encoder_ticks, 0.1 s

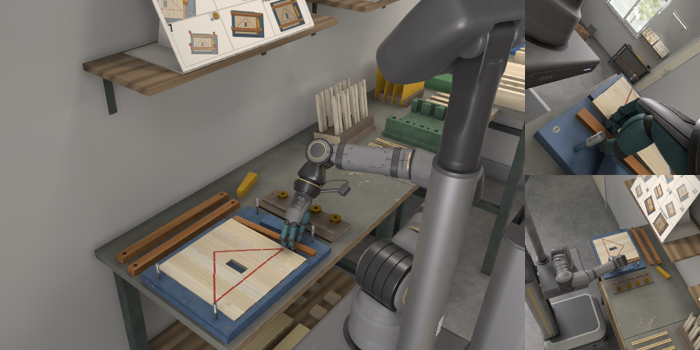R joints 99 72 91 116 -32 77 -85, 341 -80 34, 0 8 -100, -6 100 8, 20, tips 12 23 105, 18 55 105, 4 57 105. Torso joints 417. Base. Camera -221 674 807, 56 -64 -53, -75 -66 -1
3179,2870,3086,3364,1685,2925,1075,20,12,23,105,18,55,105,4,57,105,417,0,0,2048

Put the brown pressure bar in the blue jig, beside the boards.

3183,2932,3069,3323,1732,2959,1036,22,12,22,105,18,55,105,4,57,105,417,0,0,2048
